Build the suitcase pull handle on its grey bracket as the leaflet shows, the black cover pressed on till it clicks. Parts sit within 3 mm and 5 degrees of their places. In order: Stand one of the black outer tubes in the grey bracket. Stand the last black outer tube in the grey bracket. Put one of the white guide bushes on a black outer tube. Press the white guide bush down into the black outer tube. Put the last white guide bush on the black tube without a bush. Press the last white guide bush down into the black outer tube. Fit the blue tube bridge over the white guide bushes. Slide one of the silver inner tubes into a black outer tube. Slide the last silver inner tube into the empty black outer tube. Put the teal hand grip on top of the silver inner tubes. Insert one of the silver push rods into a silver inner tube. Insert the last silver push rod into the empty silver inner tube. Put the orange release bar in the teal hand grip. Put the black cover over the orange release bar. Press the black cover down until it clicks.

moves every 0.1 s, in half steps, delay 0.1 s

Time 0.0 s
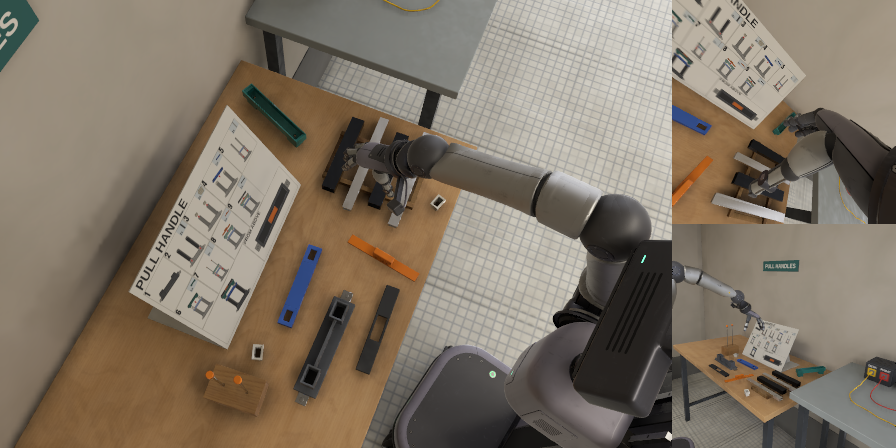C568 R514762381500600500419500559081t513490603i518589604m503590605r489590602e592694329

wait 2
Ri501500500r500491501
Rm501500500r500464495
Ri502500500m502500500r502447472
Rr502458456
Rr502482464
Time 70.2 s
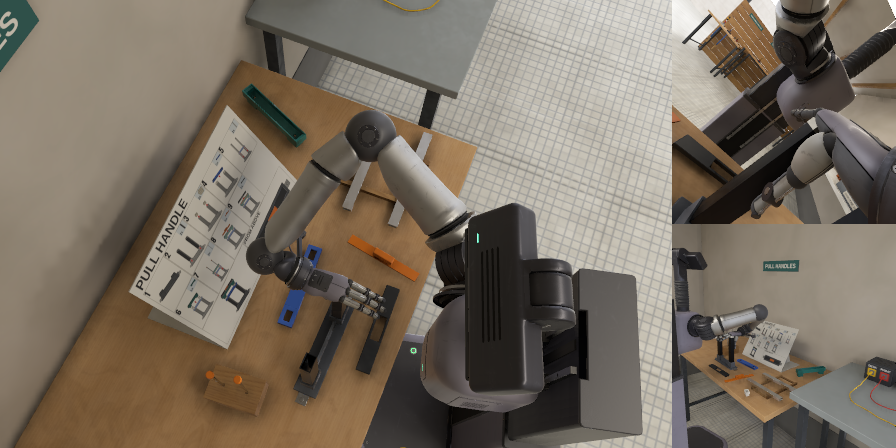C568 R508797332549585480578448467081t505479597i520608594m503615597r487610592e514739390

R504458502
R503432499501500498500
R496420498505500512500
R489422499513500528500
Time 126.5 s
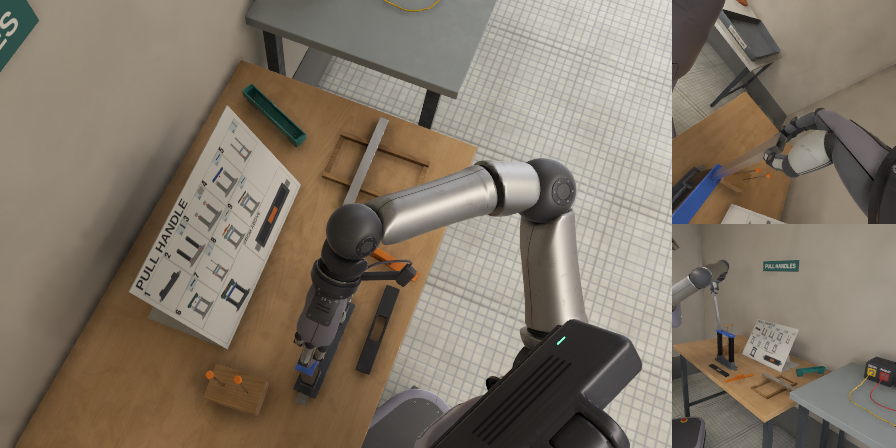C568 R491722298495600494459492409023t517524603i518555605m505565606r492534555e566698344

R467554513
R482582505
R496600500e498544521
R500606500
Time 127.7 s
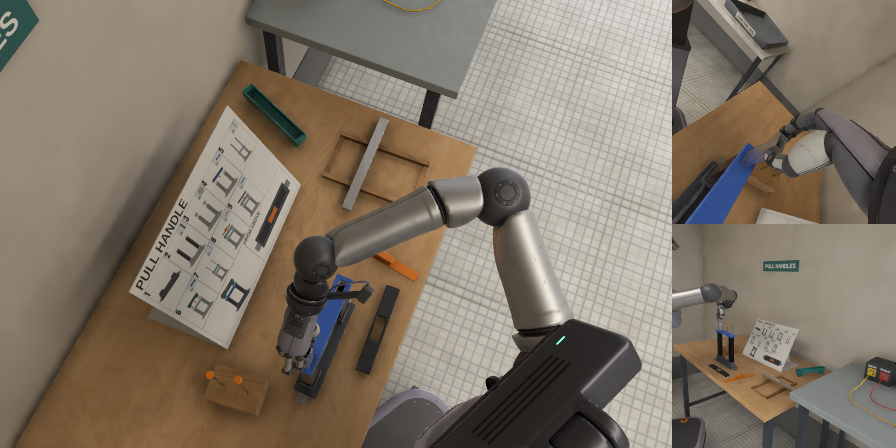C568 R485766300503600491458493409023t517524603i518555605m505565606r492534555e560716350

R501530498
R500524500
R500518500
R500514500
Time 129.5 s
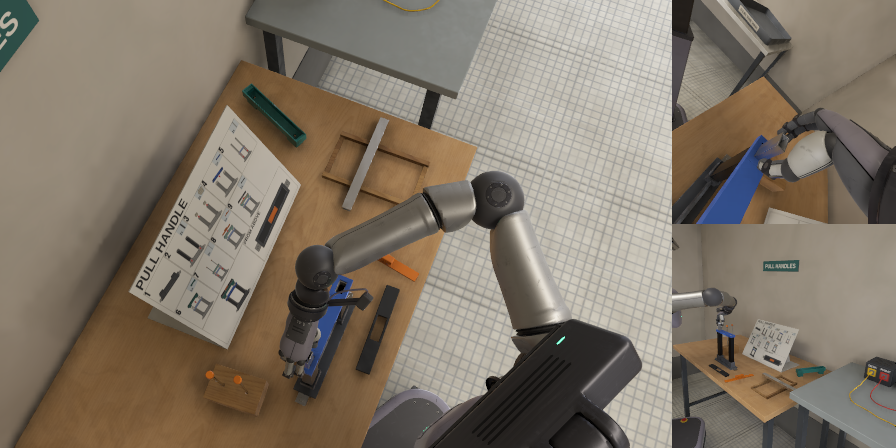C568 R485773300503600491458493409041t517513604i517566606m503566606r492534555e560719351

R500452504500502500500t497511499i502495499m502494499r500500498
R506436529503514499500t497505499i502497499m502497499r500500499
R514442562504528500500t499498500i501501500m501502500r500500501
R524458603509544500500
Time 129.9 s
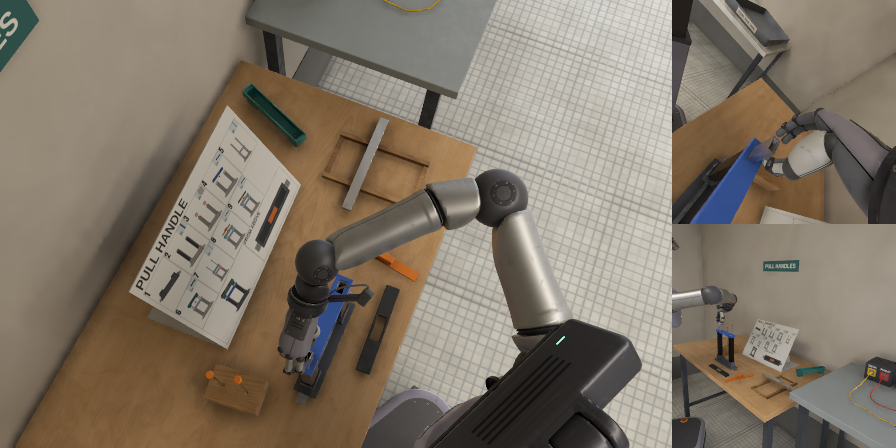C568 R486766303503600491455493411030t513519604i520562605m505562605r492534554e564715350

R530472630511558501500r500500501e600482509
R533484647513566502500
R535490653513568502500
R535496657513568502500
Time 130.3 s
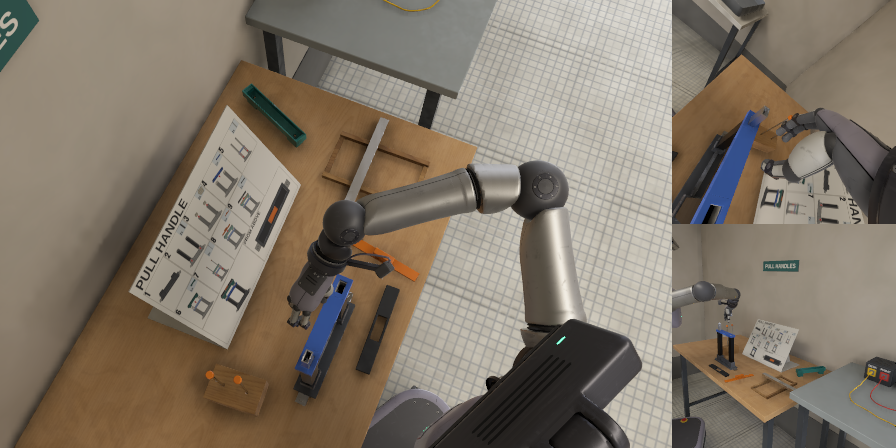C568 R491761325500600497428498431038t513515604i520565605m506565605r492534556e581712351

R533500656513568500500
R534506654513568500500
R532514653513568500500e546500493
R533534647513566500500e533506496
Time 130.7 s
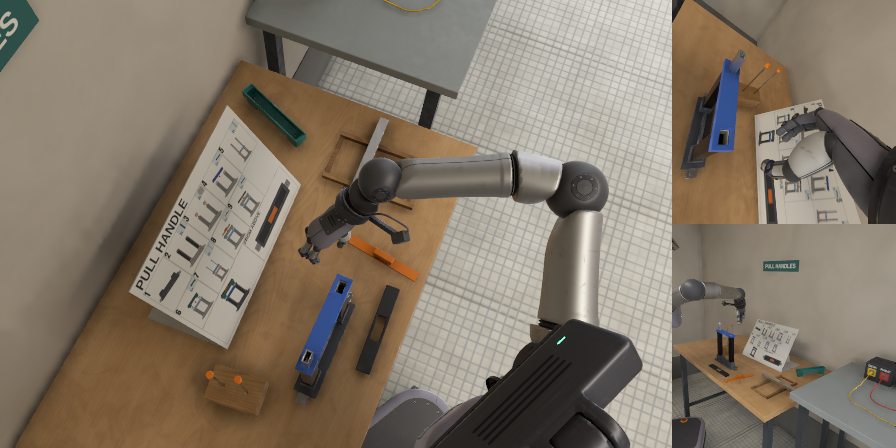C568 R497761352499600504406501465038t513515604i520565605m506565605r492534556e591711350

R530560639513562500500e520514501
R526590621511556501500
R520612605511548501500
R518632587509538500500
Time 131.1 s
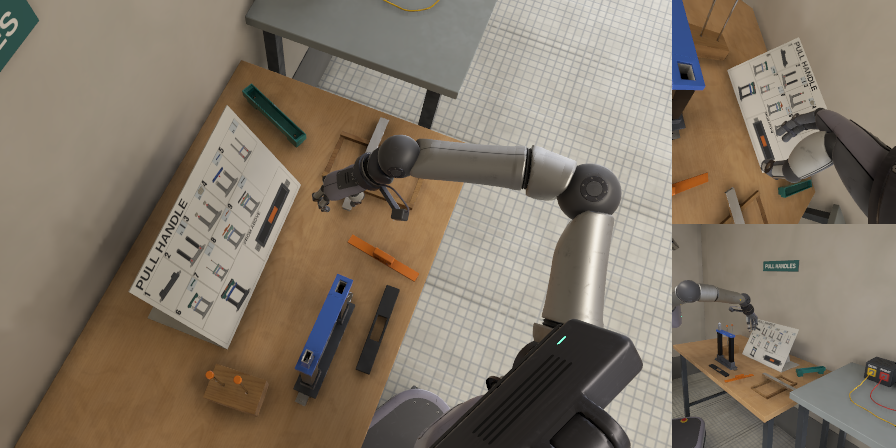C568 R502771375502599510400502501038t513515604i520565605m506565605r492534556e593714351

R515642574509532500500e468540516
R513650564506528501500e458550517
R512650562506528501500e450552516
R510644556506526501500e442556514
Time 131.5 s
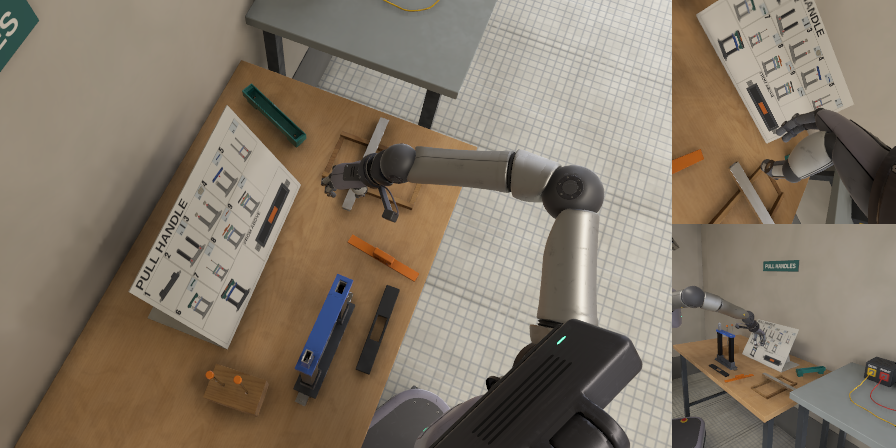C568 R505795389504599513402501521038t513515604i520565605m506565605r492534556e587721353

R510634554506524501500e442558510
R507610541504520500500e446554507
R505582531504516500500e458546504
R502550519e470528501
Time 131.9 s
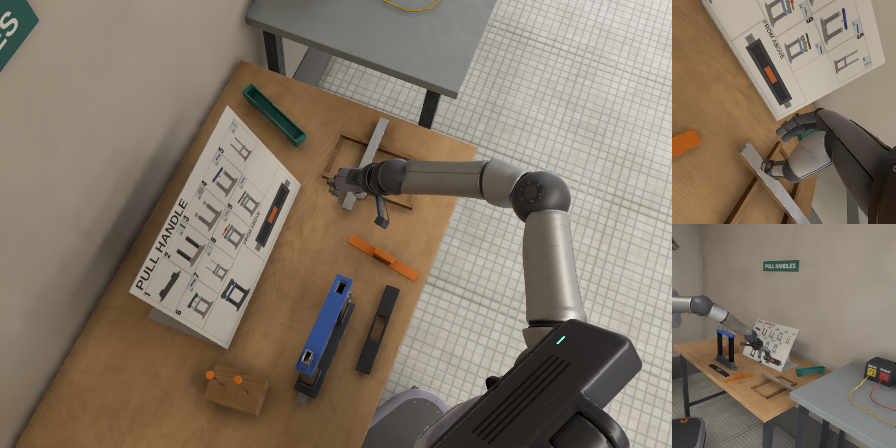C568 R507816398506599515406500534038t513515604i520565605m506565605r492534556e578730355

R502528510e485514499
Re496508500
hold
hold
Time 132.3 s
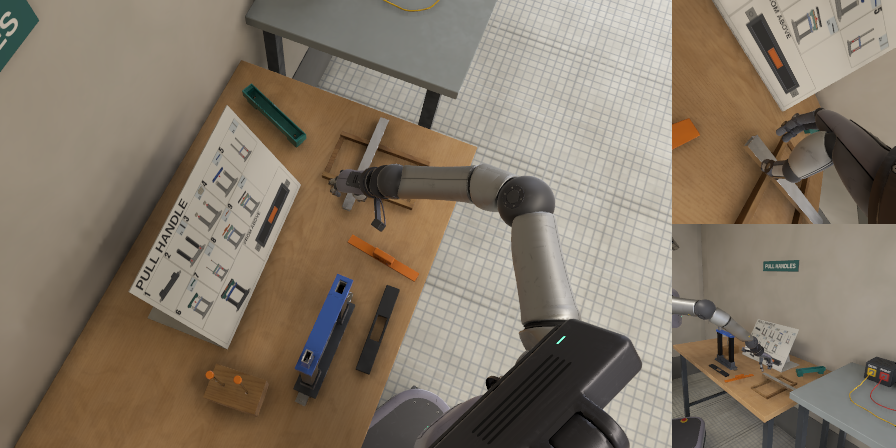C568 R507821400506599516407500537038t513515604i520565605m506565605r492534556e577732355

hold
hold
R498518499500502500500
R498536499
R498548499
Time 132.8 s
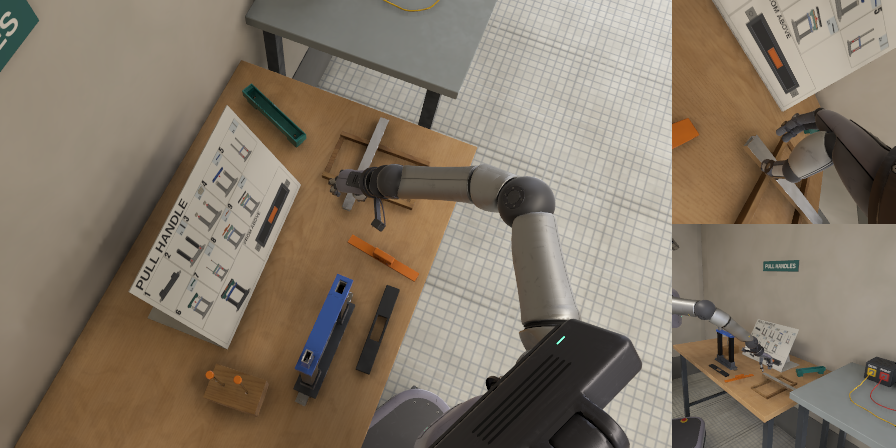C568 R507822400506598516407500537038t513515604i520565605m506565605r492534556e575734355

R498544499
R501532498
R501518498
hold
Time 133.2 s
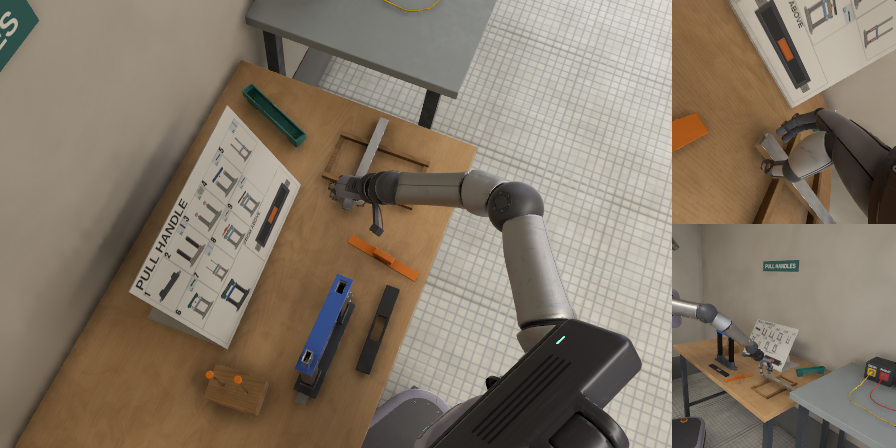C568 R507829400506599516407500538038t513515604i520565605m506565605r492534556e573738354

hold
hold
Rt503505501i498494500
R498500499t503510501i498489500
Ri498490500
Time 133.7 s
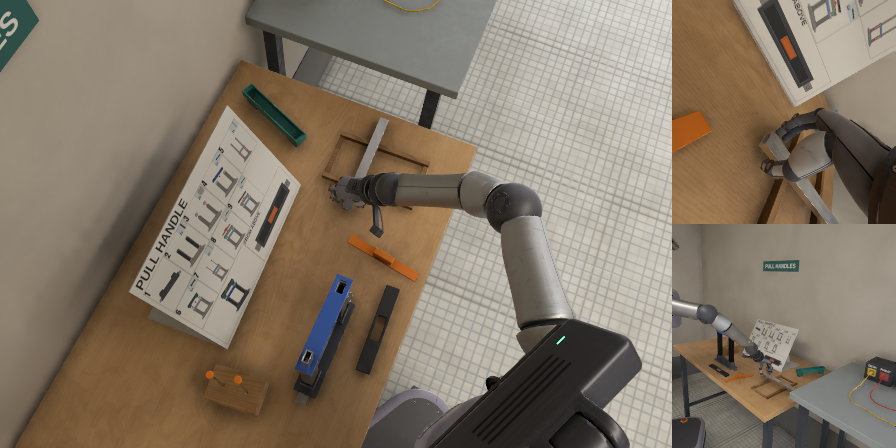C568 R507830400506599516407500538034t514517605i519562606m506565605r492534556e573738354

Rt501506500
Rt501504499i500497500
Rt501506498i500495499
Rt501507498i500493498
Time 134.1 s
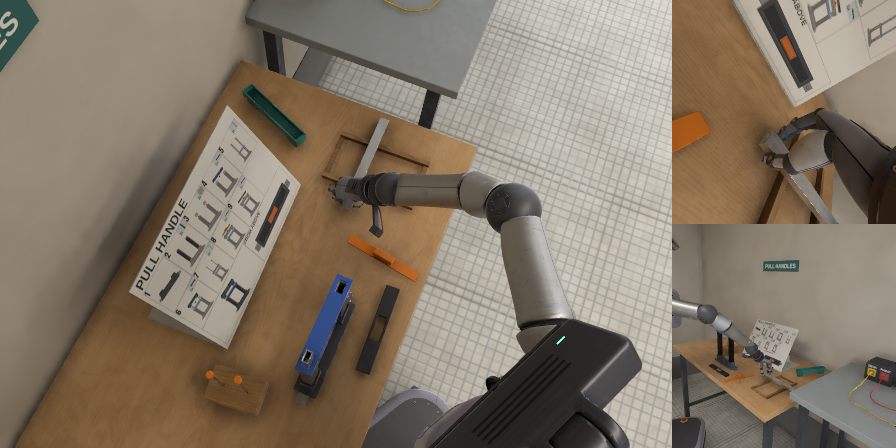C568 R507830400506598516407500537025t516523605i518556606m506565605r492534556e573738354

Rt501508497i499491497
Rt501509497i499490496
Rt501511497i499489496
Rt501512497i500489496
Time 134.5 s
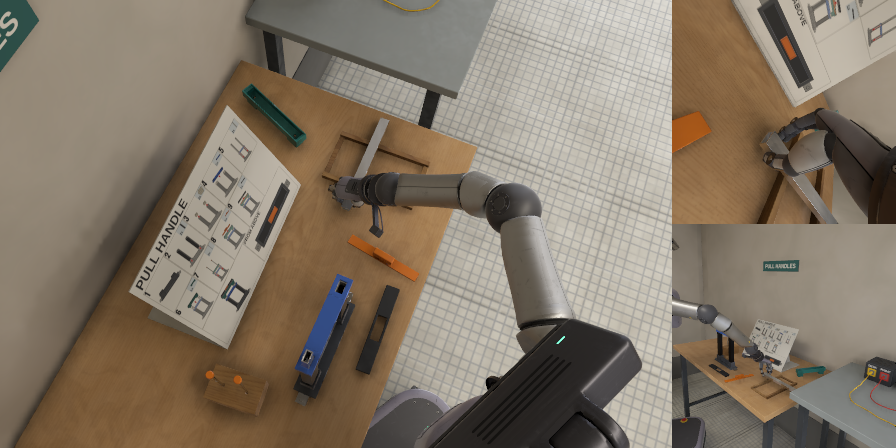C568 R507830400506599516407500537024t516523604i517554605m506565605r492534556e573738354

hold
hold
R500492500
R500482500
R501464498
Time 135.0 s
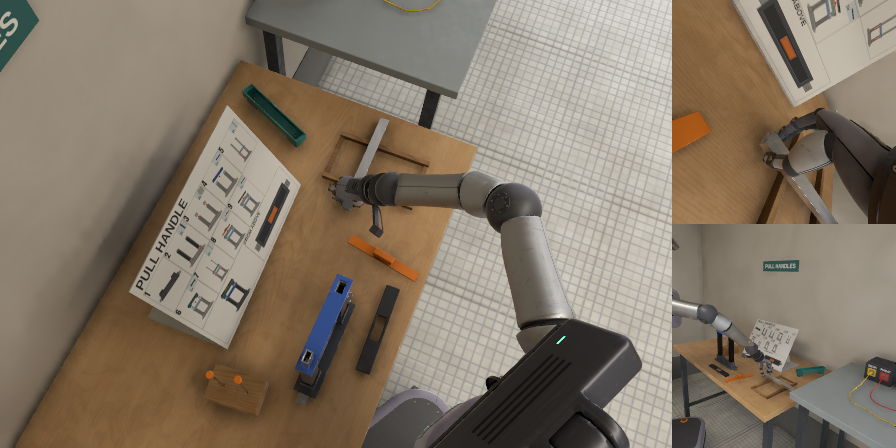C568 R507829400506599516407500538024t516523604i518554605m506565605r492534556e573737354

R501444498
R499422497
R498402499e540448500
R499388497
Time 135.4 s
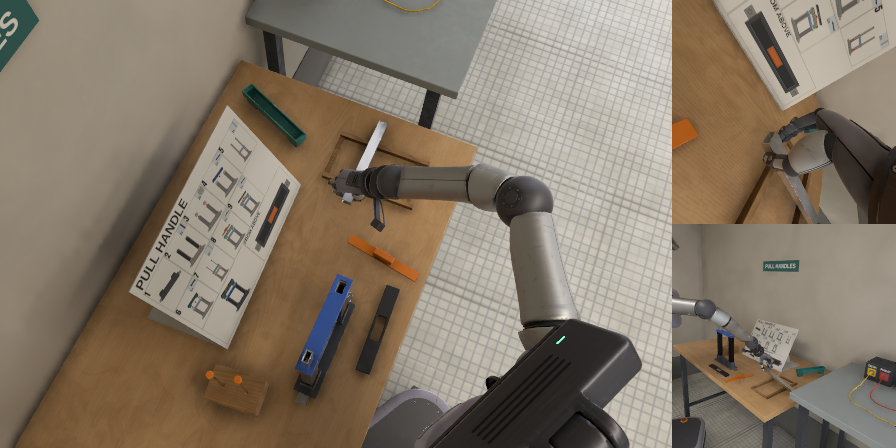C568 R507817400506598516407500538024t516523604i518554605m506565605r492534556e577729355

R501382498
R501378498
R499378497
R498378499
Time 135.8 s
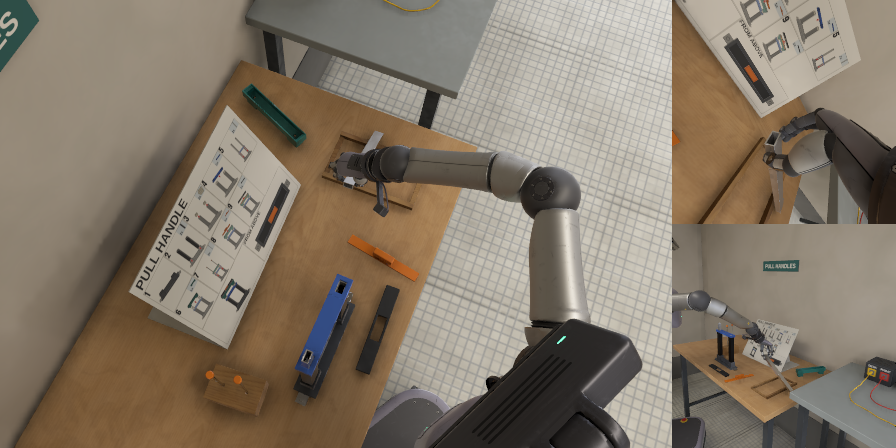C568 R507797400506598516407500537024t516523604i518554605m506565605r492534556e584720353

R498378499e530460488
R499378497500498500500
R500378491500496500500
R501382480500488500500
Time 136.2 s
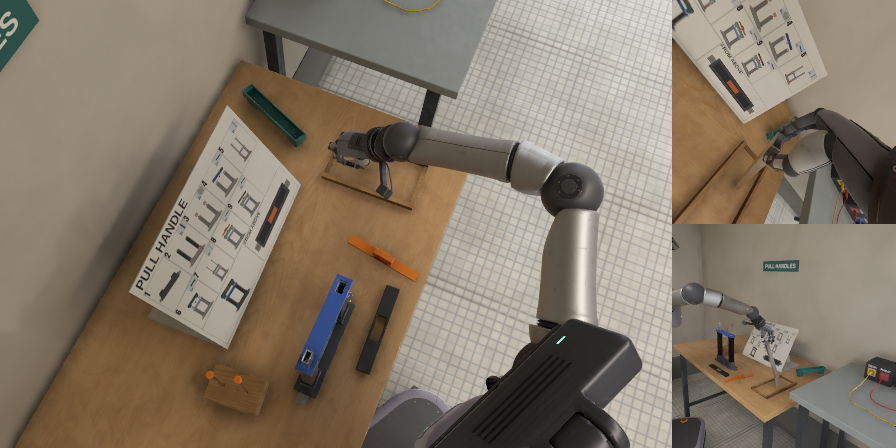C568 R507776400506598516407499537024t516523604i518554605m506565605r492534556e589713351

R501384465498480499500
R502392445498466499500
R505396425498454499500
R506404405500442500500e542496487
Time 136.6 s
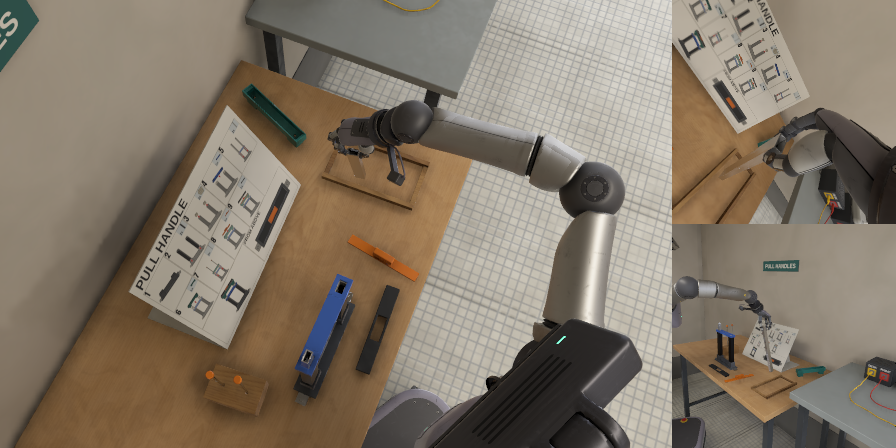C568 R508757392503599516402500521024t516523604i518554605m506565605r492534556e595708348

R508406393499434502500
R507412385497428501500
R508412384497426501500
R506414383497426501500
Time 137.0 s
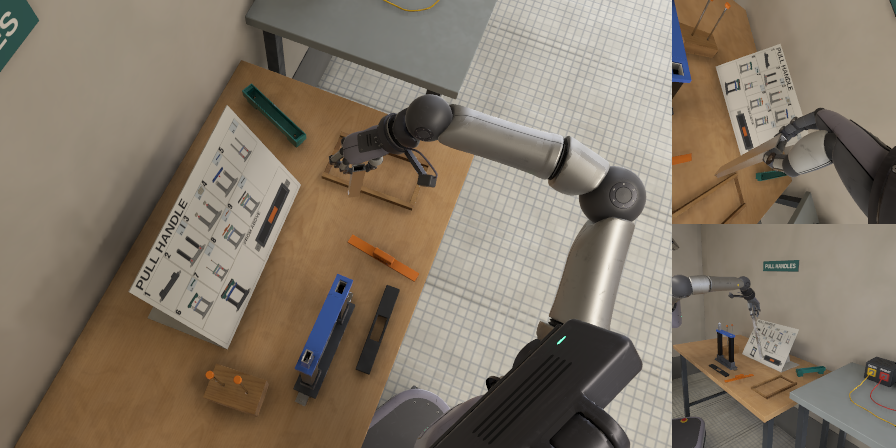C568 R509741373496599516402499481024t516523604i518554605m506565605r492534556e601707346

R506414383497426501500
R506416383496426498500
R506416383496426498500
R505418385497426501500
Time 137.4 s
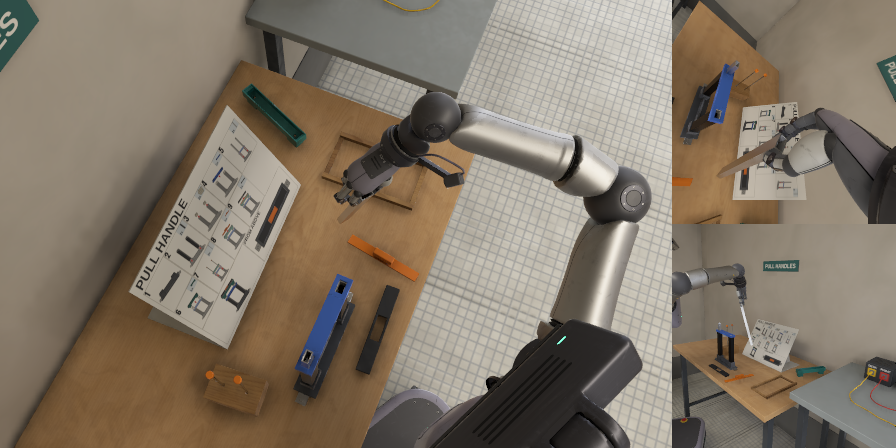C568 R510726354490599512419499441024t516523604i518554605m506565605r492534556e599703345

R505424389497428501500e464478500
R504438400497436501500
R504456413498444499500
R501480434498458499500
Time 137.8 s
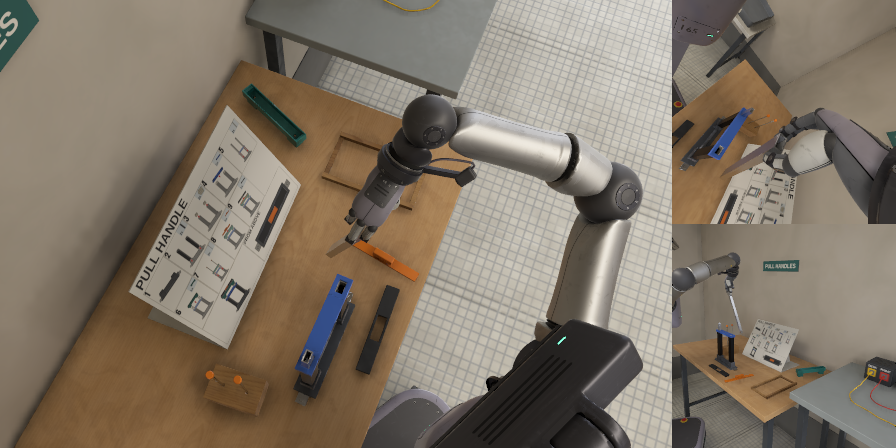C568 R511715336486599506448498415024t516523604i518554605m506565605r492534556e594700345

R501496452498470499500
R500510473498484499500
R500514487498492499500
hold
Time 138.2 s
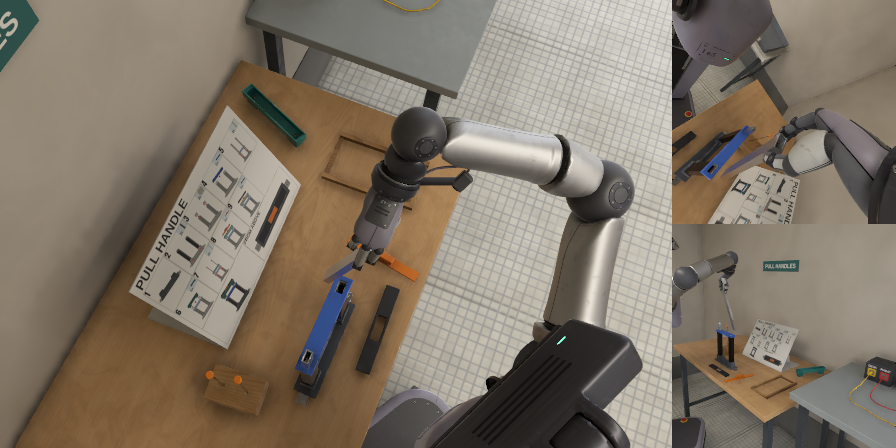C568 R511715330486599504460498408024t516523604i518554605m506565605r492534556e592699345

hold
hold
R498502499
hold
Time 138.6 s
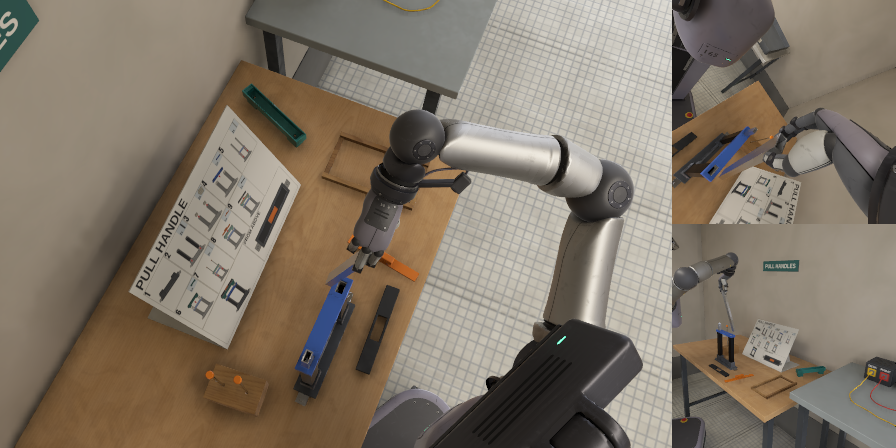C568 R511716329486599503461497408024t516523604i518554605m506565605r492534556e592700345

hold
hold
R501502498
R504504497500502500500
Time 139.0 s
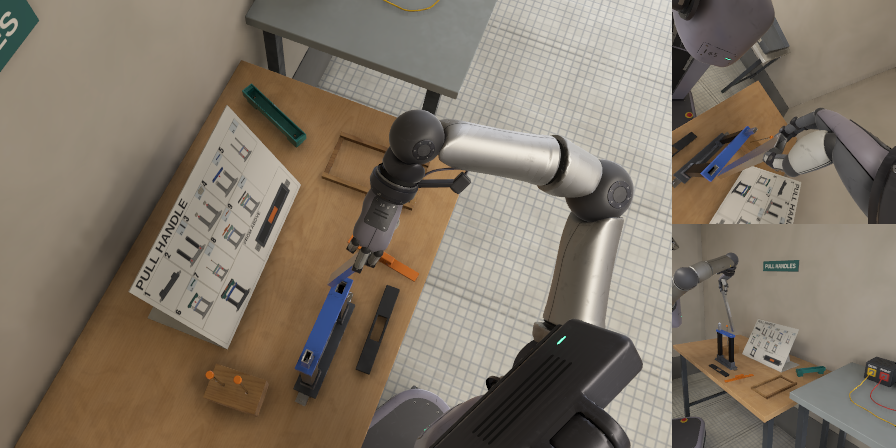C568 R511716329486599503461497408024t516523604i518554605m506565605r492534556e592700345

R504506497499504497500
R506508496497506496500
R506508496497506496500
R506510496497506496500
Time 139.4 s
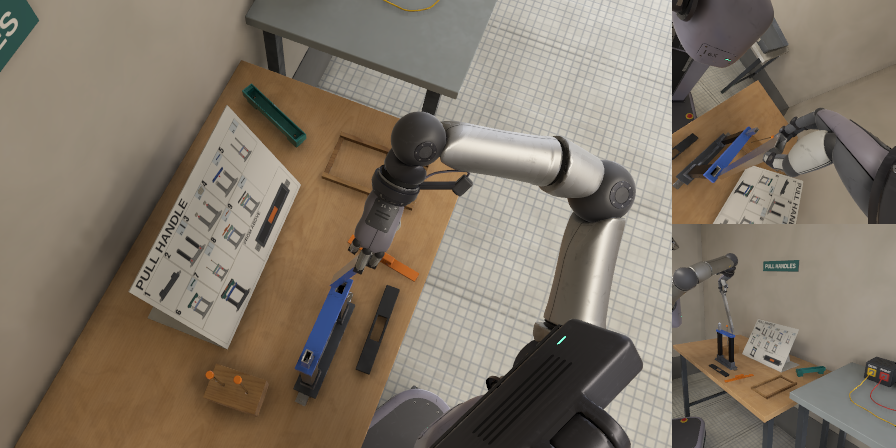C568 R512717329487599502458497409024t516523604i518554605m506565605r492534556e593700345

R504508497497504496500
R503506499
R501504498499502497500
hold
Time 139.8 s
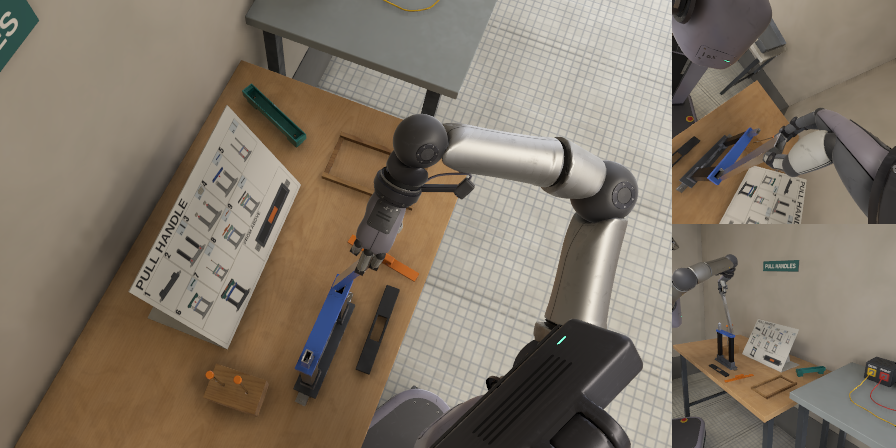C568 R513718329489599501456496410024t516523604i518554605m506565605r492534556e594701345

hold
hold
hold
hold
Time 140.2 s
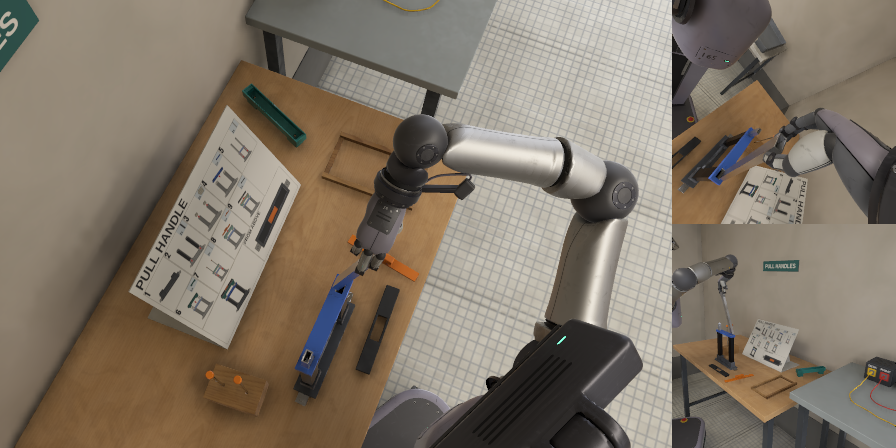C568 R513718329490599502456497410024t516523604i518554605m506565605r492534556e594700345

R501502498501500503500
R503504499
R502506501500502504500
R500506500501502503500
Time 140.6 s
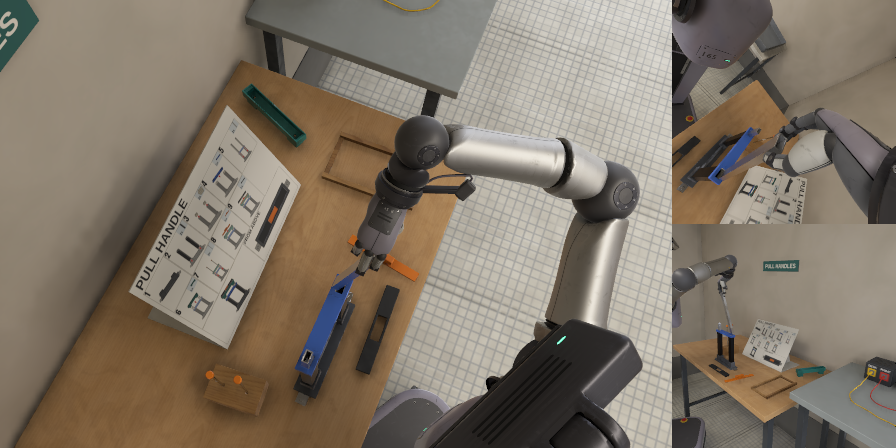C568 R513719329488599502456496411024t516523604i518554605m506565605r492534556e595701345

hold
R498504499499500497500
R498504499496500494500
R497504501496500489500
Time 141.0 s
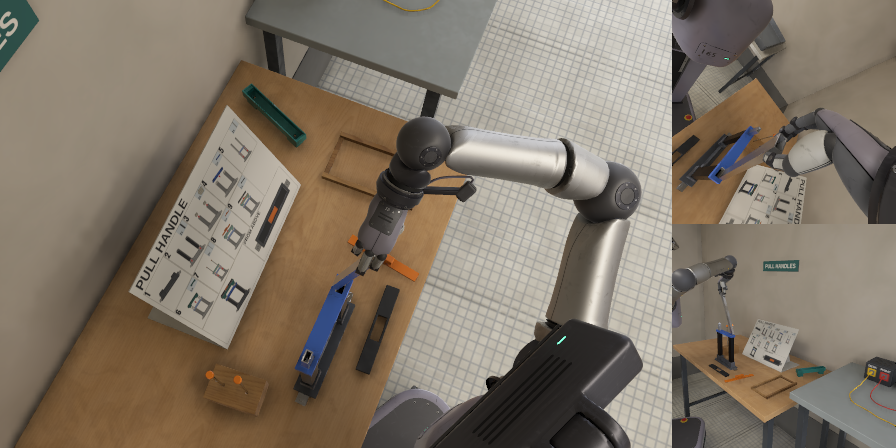C568 R513720329489599501455496411024t516523604i518554605m506565605r492534556e595701345

R496502500495500488500
R496502500495500487500
R496504498495500488500
R497504501495500491500
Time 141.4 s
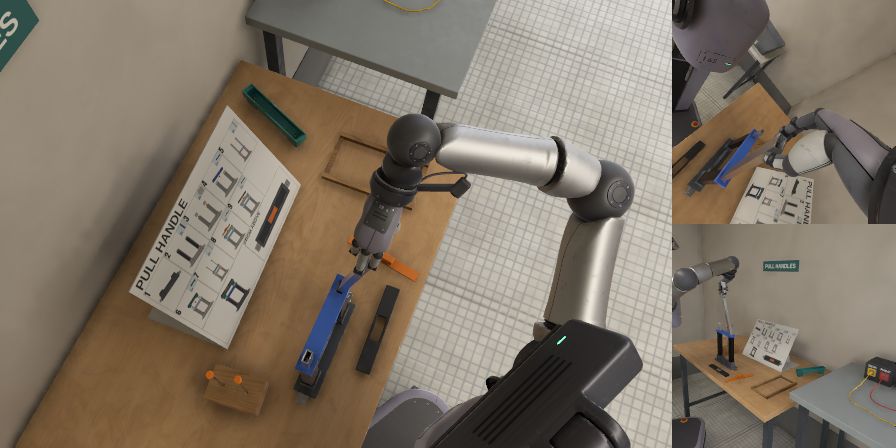C568 R513720329496600498455497411024t516523604i518554605m506565605r492534556e592700345

R498506499
R497508501499500497500
R498508499
R498506499
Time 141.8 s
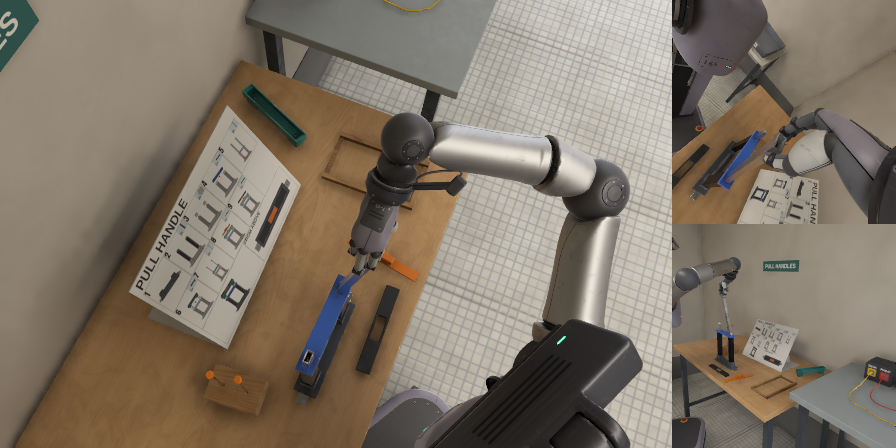C568 R513721329499600497455497411024t516523604i518554605m506565605r492534556e591700346

hold
hold
hold
hold
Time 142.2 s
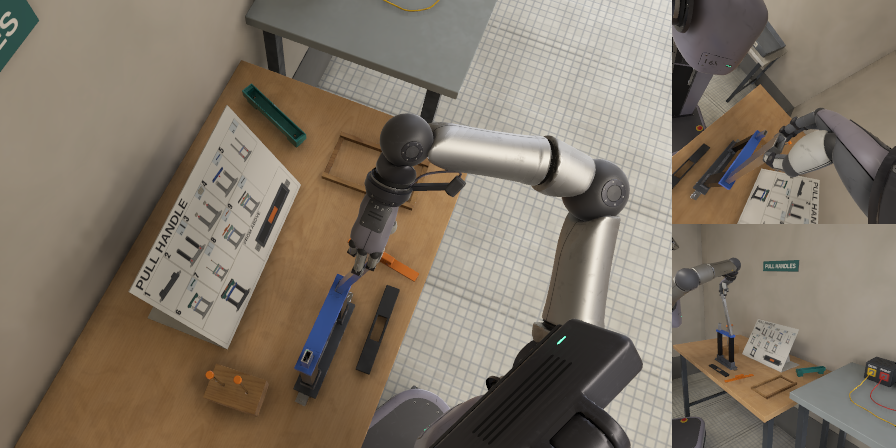C568 R512721329498600497455497411024t516523604i518554605m506565605r492534556e591700346

hold
R488498503498500495500
R473500509495500487500
R457502515492500480500
R448508519491500478500
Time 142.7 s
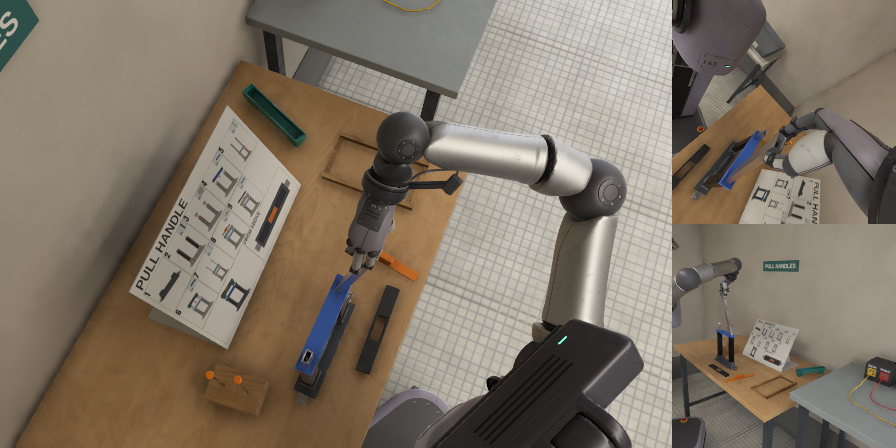C568 R510721330503600495454497411024t516523604i518554605m506565605r492534556e585699346

R447514521489500477500
R450526520491500478500
R464554514
R481582506e481534515
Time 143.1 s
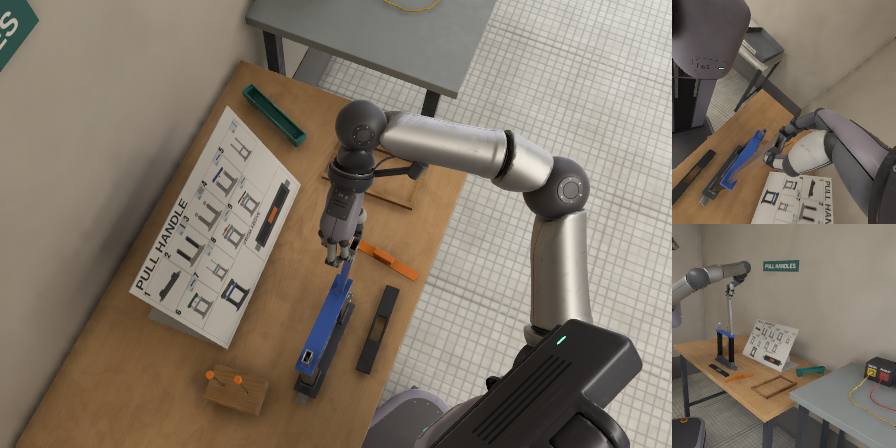C568 R502724334516598489454498411024t515523604i518554605m506565605r492534556e572700346

R496600500
R503606499
R501608498
R499608497
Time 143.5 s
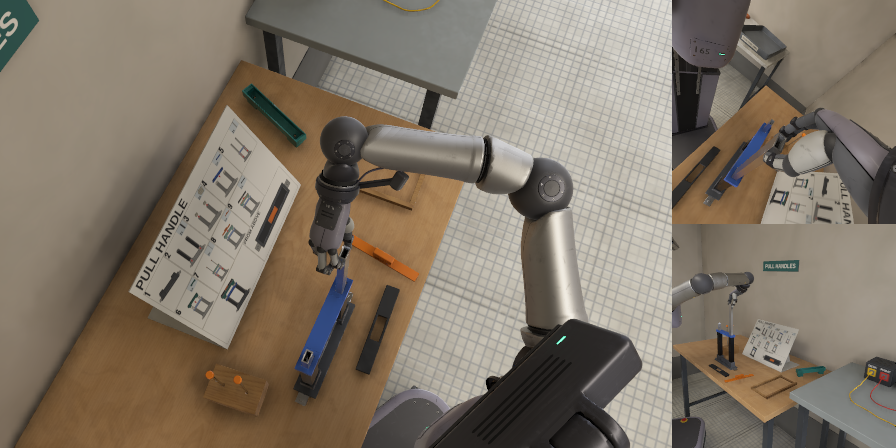C568 R501740334517598489454498411024t515523604i518554605m506565605r492534556e573707349

R499608497
R498606499
R498598499
R498586499e497540512
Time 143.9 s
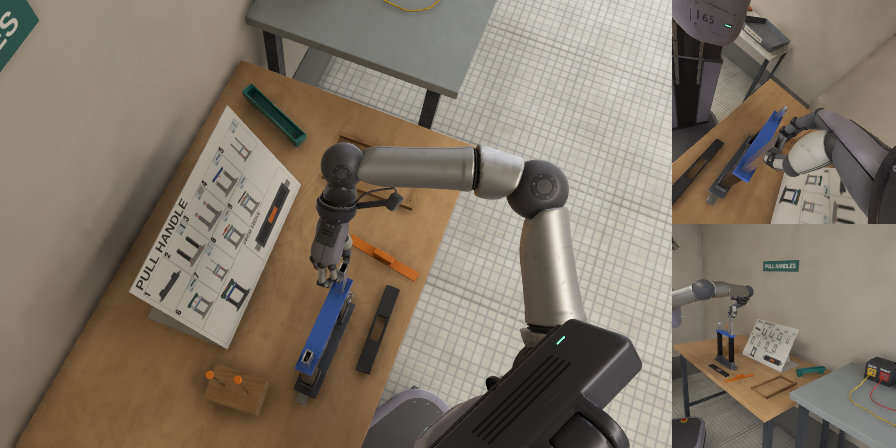C568 R501759334517598489454498411024t515523604i518554605m506565605r492534556e573713351

R501564498
R501546498
R501532498
R499526497
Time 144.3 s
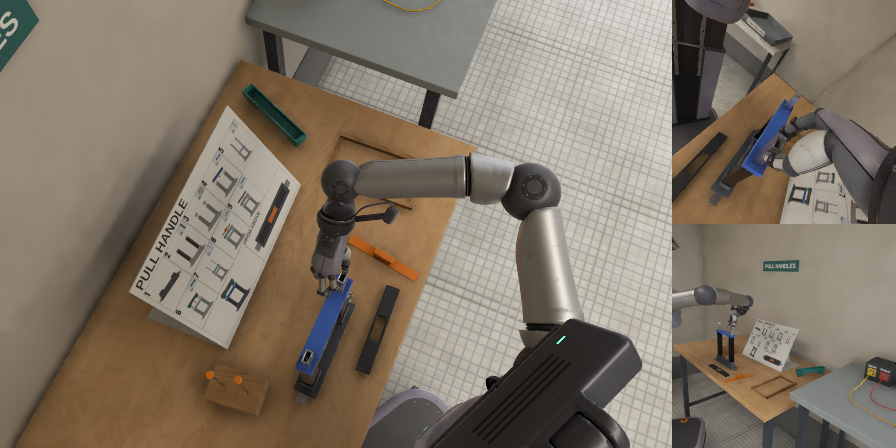C568 R501770334517598489454498411024t515523604i518554605m506565605r492534556e573717353

R498518499
R498512499
hold
hold
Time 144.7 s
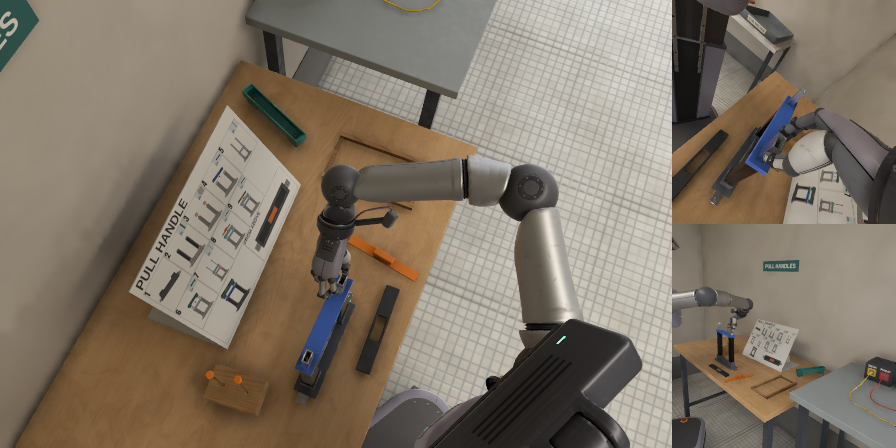C568 R500773334517598489454498411024t515523604i518554605m506565605r492534556e573718353

Rt503492500i500507500m498500500
Rt504484500i500513500
R501502498t506482499i499512499
Rt501490499i500511499
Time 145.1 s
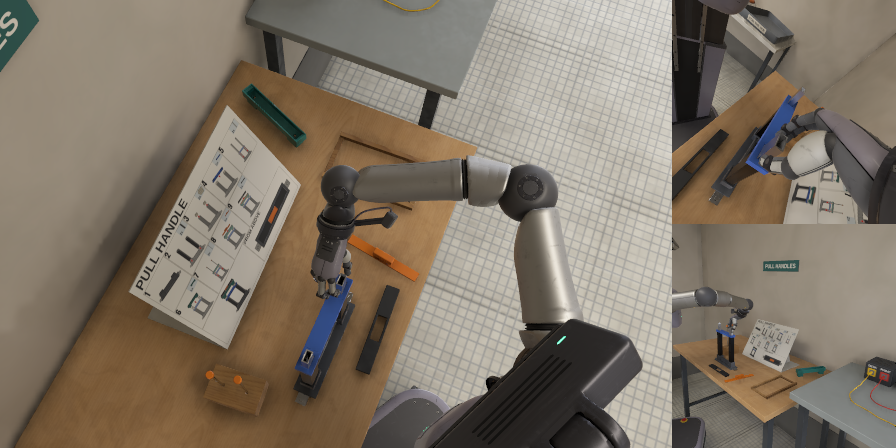C568 R500773334517598489454498411042t520510604i518564605m504565605r492534556e573718353

Rt498500500i500503500
Rt496505501i500499501
hold
hold
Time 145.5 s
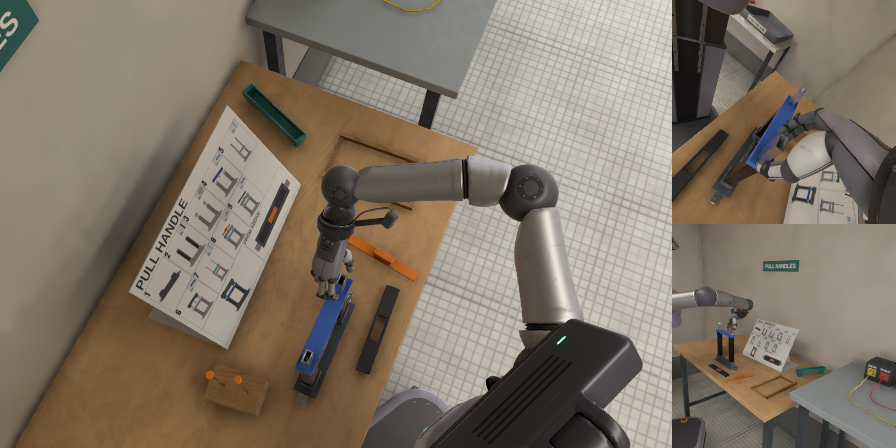C568 R501773334517598489454498411042t517511605i518567605m504565605r492534556e573718353

hold
hold
R500478500t496495500i502506500m502507500
R504456497
R523444489m501505500
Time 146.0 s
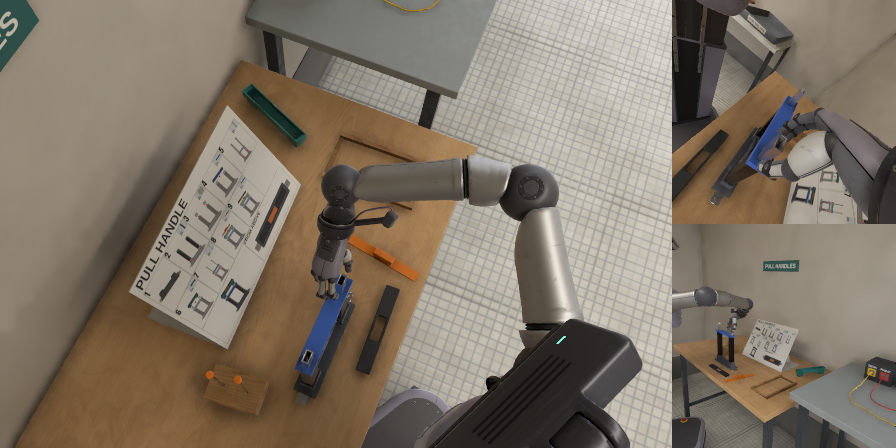C568 R501770334517598489454498411049t514509605i519570605m505570605r492534556e573717353

R546452478
R577466466
R599480457
R612490452
